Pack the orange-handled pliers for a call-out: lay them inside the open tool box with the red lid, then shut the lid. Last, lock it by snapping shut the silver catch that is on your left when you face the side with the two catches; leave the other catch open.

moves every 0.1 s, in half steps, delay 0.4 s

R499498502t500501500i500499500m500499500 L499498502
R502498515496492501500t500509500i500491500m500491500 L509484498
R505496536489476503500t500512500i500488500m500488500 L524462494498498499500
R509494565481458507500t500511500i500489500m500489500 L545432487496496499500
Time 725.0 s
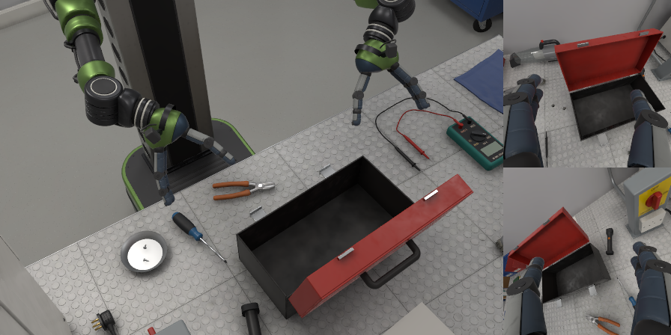C552 R465716414552561440415542469126t500425646i512574647m488574647e390678523 L564715455522561424403504476126t500575645i512426647m488426647e503677558

R515492589475442510500t500510499i500490499m500490499 L563408482494494498500
R522490603470430511500t500511500i500489500m500489500 L570398480492492498500
R524490610468424510500t500511500i500489500m500489500 L567402481
R523490612468422512500t500512500i500488500m500488500 L549428486496494499500
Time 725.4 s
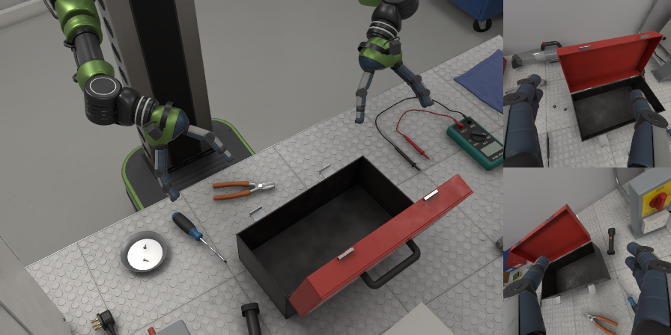C552 R466715417555559441417540462111t500435646i512563647m488563647e390678523 L567712455522561424403504475126t500575645i512426647m488426647e504677557

R523490614468422512500t500501500i500499500m500499500 L527458493
R523488614466422511500t500508500i500494500m500494500 L509484498498498499500
R523488614466422511500t500504500i500496500m500496500 L499494502
R523488612468422512500
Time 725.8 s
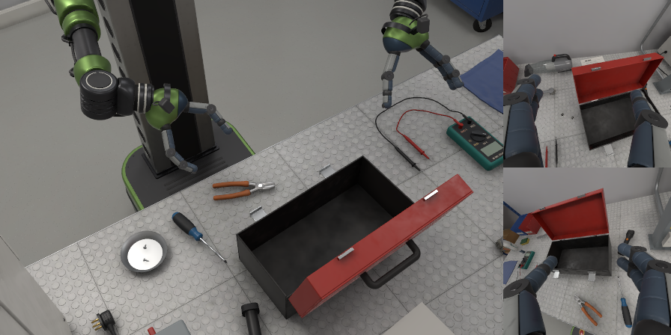C552 R470714434572554456436525427086t500448646i512551647m488551647e389677526 L578696451525558423404504471126t500575645i512426647m488426647e511674552

R525488613468422512500t500506500i500495500m500495500
R526488604470428512500t500515498i500489499m500489499
R522490593472434511500t500500499i500500499m500500499
R515492568479452507500t500495500i500503500m500503500
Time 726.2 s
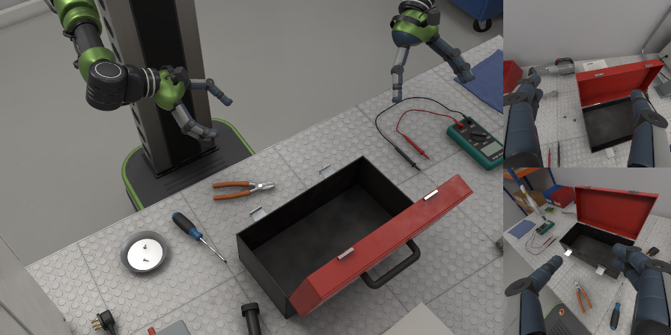C552 R474712454582553480473505404072t500455646i512544647m488544647e388677527 L580693450526557422405504470126t500575645i512426647m488426647e514673550

R508494539
hold
hold
hold
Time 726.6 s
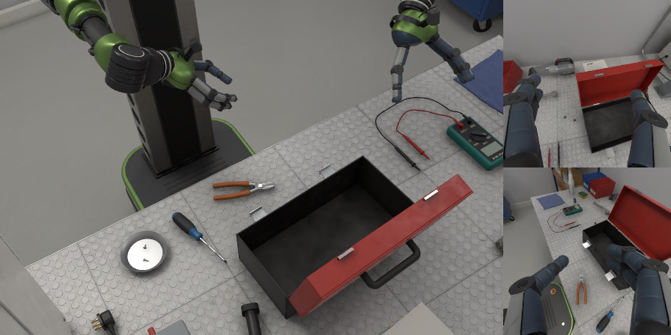C552 R478710471582558504514487402060t500462645i512539646m488539646e387678524 L580693450527557422405504470126t500575645i512426647m488426647e514673550

hold
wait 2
L498496501
R497498503
hold
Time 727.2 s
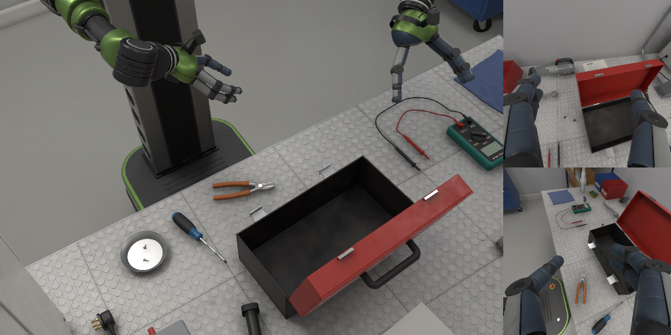C552 R479710474581558508521484404070t500456646i512543647m488543647e387678523 L580693451527557422405504470126t500575645i512426647m488426647e514673550

hold
hold
L498498501
R498500499
R498502499
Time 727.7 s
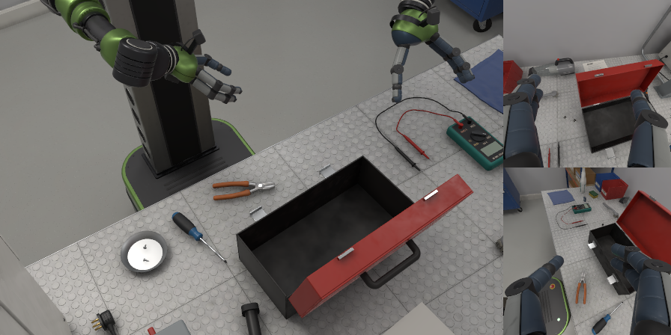C552 R479710475581558508521484404070t500456646i512543647m488543647e387678523 L580693451527557422405504470126t500575645i512426647m488426647e514673550

R498504501
R498508501e503510497 Le502508499
R498512501e503516497
R498516501e503520497 L498496501
R499516502e503522497 L498496501e503518497
R499520502e501522496 Le505520497
R498524501e503526497 Le505524495
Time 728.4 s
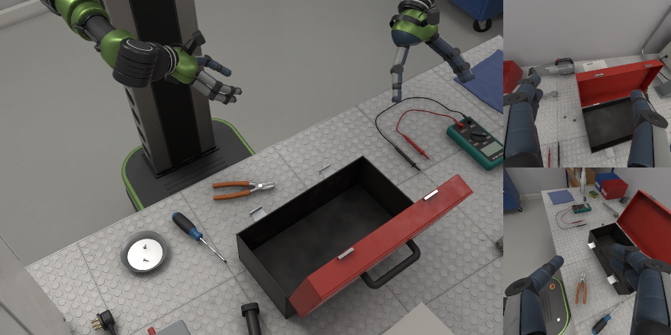C552 R479711475581558508521484404070t500456646i512543647m488543647e387678523 L580693450527557422405504470126t500575645i512426647m488426647e514674550

R498528501e502530499 Le505526495
R498530501e502532499 Le508528494
R498534501e502536499 Le508532494
R498536501e503538497 L498496501e508534492
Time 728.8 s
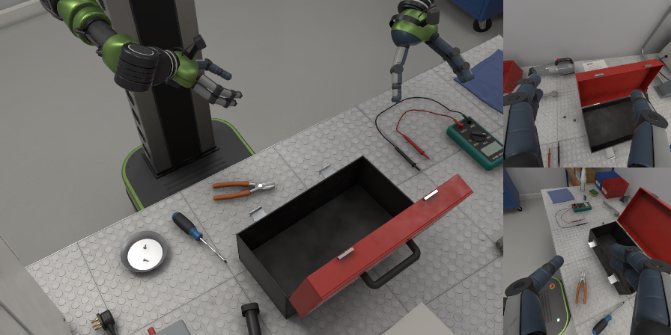C552 R479714475581559508521485404070t500456646i512543647m488543647e387681523 L580693451526557422405504470126t500575645i512426647m488426647e514677550

R498538501e503542497 Le510536492
R498540501e503544497 Le511538491
R499544502e503546497 Le513538491
R499546502e503548497 Le513540489
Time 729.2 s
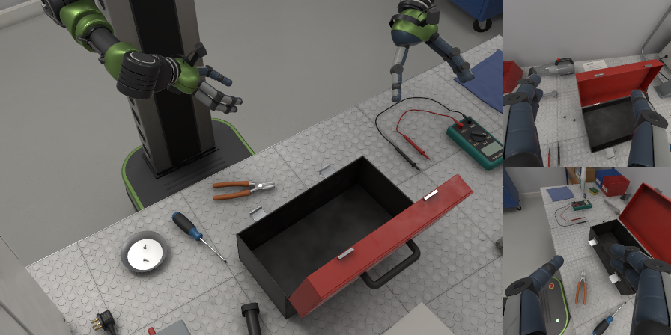C552 R479719475581558508521485404070t500456646i512543647m488543647e387686523 L580693451527557422405504470126t500575645i512426647m488426647e515682550

R499548502e503550497 Le516542488
R498550501e503552497 Le516544488
R498552501e502554499 Le518544486
R498554501e502554499 Le518544486
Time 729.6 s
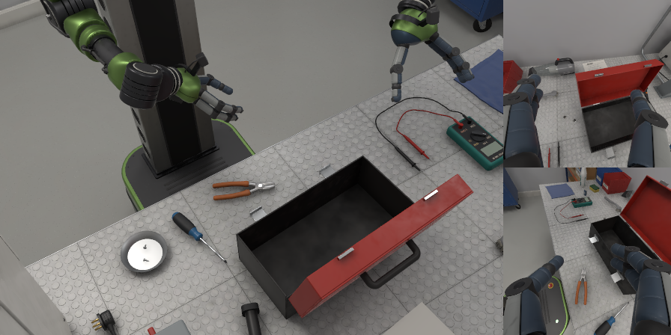C552 R479726475581558508521485404070t500456646i512543647m488543647e387694523 L580693451526557422405504470126t500575645i512426647m488426647e517688548

R498556501e502554499 Le519542484
R498556501e503554497 Le519542484
R498558501e503554497 Le521542485
R498558501e503554497 Le521540483
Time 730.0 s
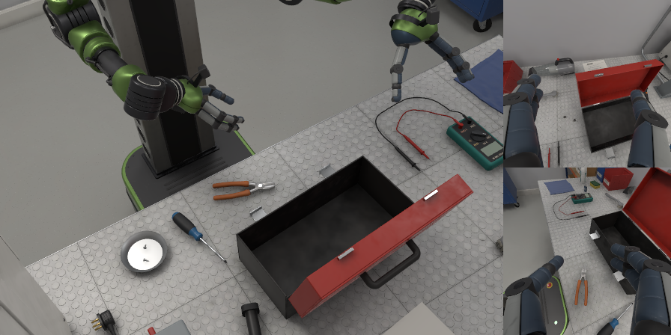C552 R479734475581558508521485404070t500456646i512543647m488543647e387702523 L580693451527557422405504470126t500575645i512426647m488426647e519695547

R498560499e503554497 Le521540483
R498558499e503554497 Le523538483
R499556502e503554497 Le523538483
R499554502e501554498 Le524538482
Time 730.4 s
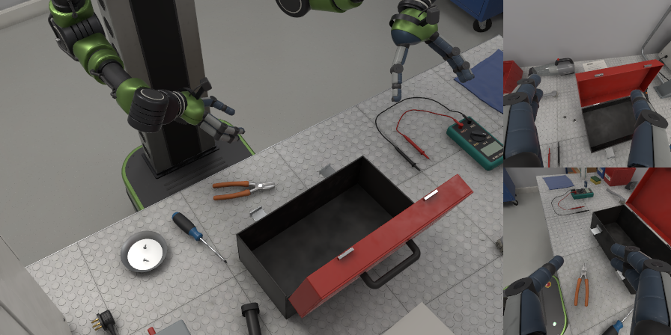C552 R479744475581558509521485404070t500456646i512543647m488543647e387711523 L580692451527557422405504470126t500575645i512426647m488426647e522703544

R499554502e501554498 Le524536482
R498552501e502554499 Le524536482
R498552501e503554497 Le524534482
R498552501e503554497 Le524534482
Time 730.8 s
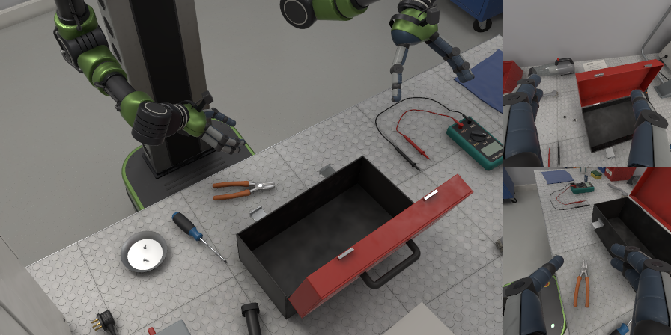C552 R479754474581558508521485404070t500456646i512543647m488543647e387720523 L580693451527557422405504470126t500575645i512426647m488426647e526709542

R498552501e503554497 Le526532480
R498552501e503554497 Le526532480
R498554501e503554497 Le526530480
R499552502e503554497 Le526530480
